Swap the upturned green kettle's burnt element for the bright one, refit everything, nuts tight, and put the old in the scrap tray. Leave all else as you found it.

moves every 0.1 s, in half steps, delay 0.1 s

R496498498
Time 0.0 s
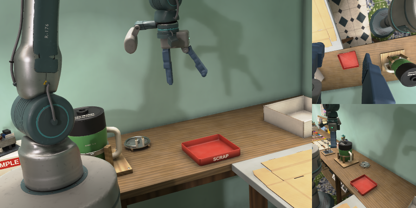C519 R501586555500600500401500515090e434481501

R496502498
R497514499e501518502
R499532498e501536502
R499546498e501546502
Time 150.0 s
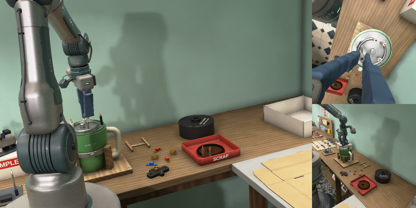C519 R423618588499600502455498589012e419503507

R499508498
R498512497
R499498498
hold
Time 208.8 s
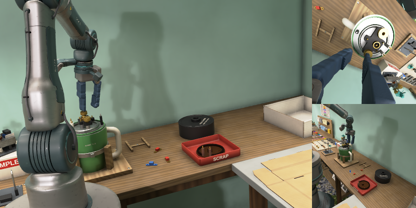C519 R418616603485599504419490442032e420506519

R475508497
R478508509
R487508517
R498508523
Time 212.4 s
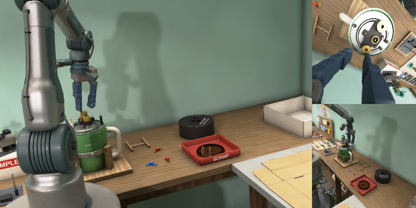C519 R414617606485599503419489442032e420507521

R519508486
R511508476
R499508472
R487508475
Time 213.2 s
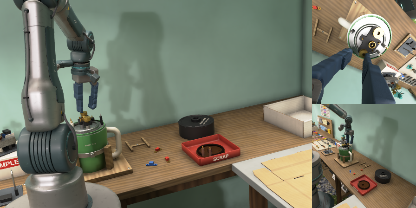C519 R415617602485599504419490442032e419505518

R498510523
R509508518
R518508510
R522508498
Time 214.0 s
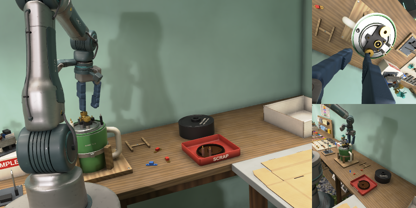C519 R418617605485599504419490442032e420506520

R477508482
R475508497
R478508509
R487508517
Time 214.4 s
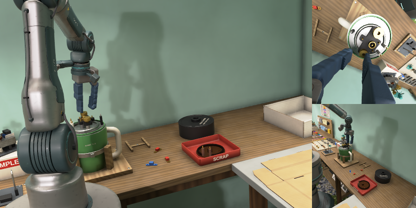C519 R415617602486599504419490442032e419505518

R497506521
R501498516
R500490504501500497500
R497490481498502485500
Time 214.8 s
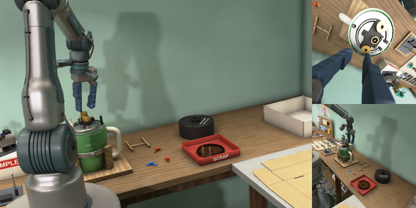C519 R414617605485599503419489442032e419507521

R495494463496502472500
R495498470497500476500
R500498488498500489500
hold
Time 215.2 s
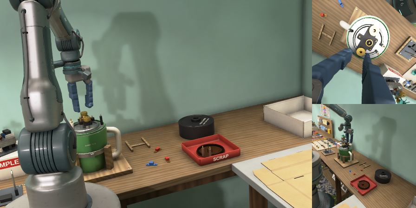C519 R413616601499600501418500443032e417505517

R502498499
hold
R501506497
R502514499
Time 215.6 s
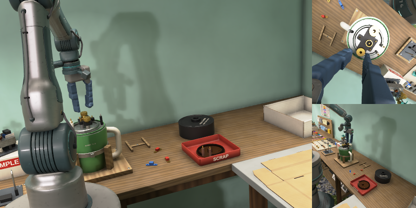C519 R413616601500600500418500443032e416505518

R502518499
R502516499
R503514498
R504510500
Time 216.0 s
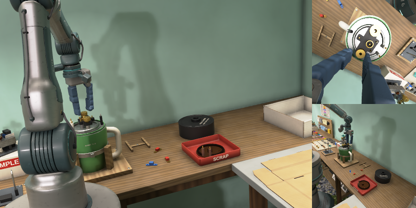C519 R414620601500600500418500443032e416506520

hold
hold
hold
R503498501500500500468
hold
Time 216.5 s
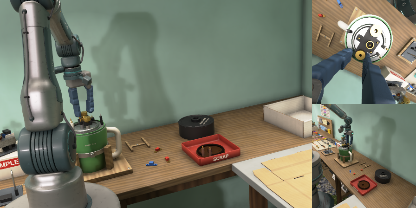C519 R414621601500600500418500443032e417506521

hold
hold
hold
R503498501
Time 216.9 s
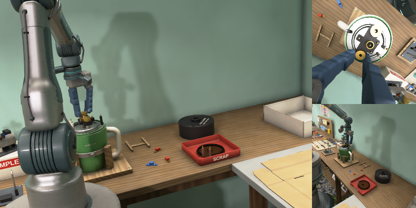C519 R414621601500600499418499443023e417506521

hold
hold
R504498502502518499500
R505498504502536499500
R504498507502546499500
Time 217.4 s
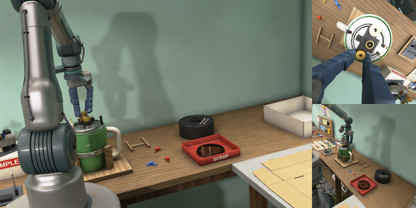C519 R414621601499600499413499450023e417506521

R506498506502546499500
R506498506502548499500
R506498506502544499500
R505498504502530499500
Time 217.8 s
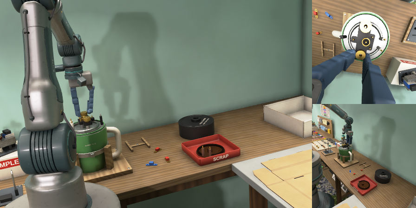C519 R414621602499600499402499480023e417507522

hold
R503498498
R503498498
R503498498501500497510
R503498498501500497509
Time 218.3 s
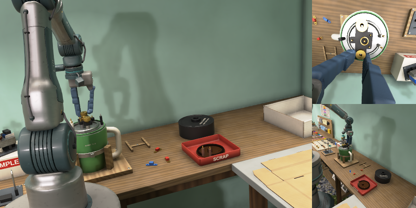C519 R414621603499600500401499489023e417507522

hold
hold
hold
R502498499
R501498497500496500500
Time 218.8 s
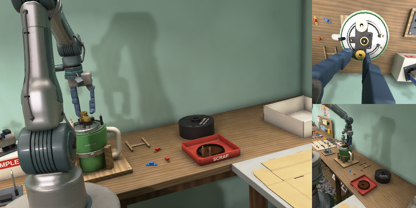C519 R414621603500600500401500489032e417507522

R498498494500478500500
R497498492501458502500
R498498489501448502500
R499496491500450500500
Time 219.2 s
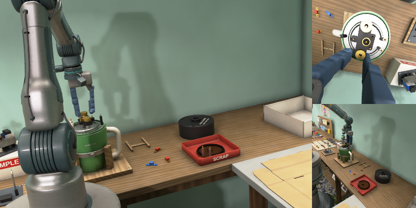C519 R414621602500600500405500469032e417507522

R503498493500468500500
R503498498
hold
R504498500500502500468
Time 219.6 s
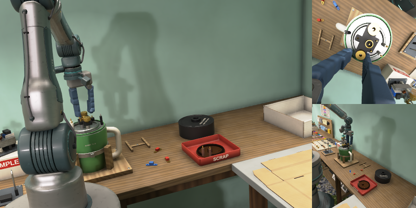C519 R414621601500600500413500451032e417506521

hold
hold
hold
hold
hold
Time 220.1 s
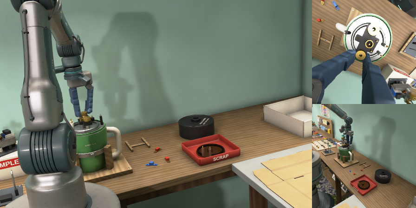C519 R414621601499600500412499452022e417506521

hold
hold
R503498501501516497500
R504498502501532497500
R505498504502540499500
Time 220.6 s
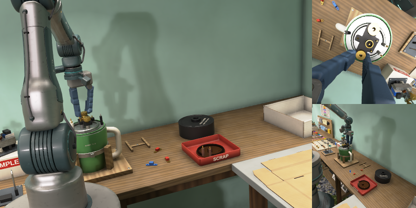C519 R414621601499600499411499454022e417507521

R505496504502538499500
R504498502502530499500
R506498501502522499500
R504498500502518499500
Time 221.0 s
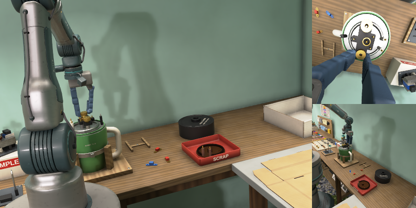C519 R414621603500600500403500476022e417507522

R506498498500518500500
R505498497500516500500
R505498497500516500500
R505498497502516499500
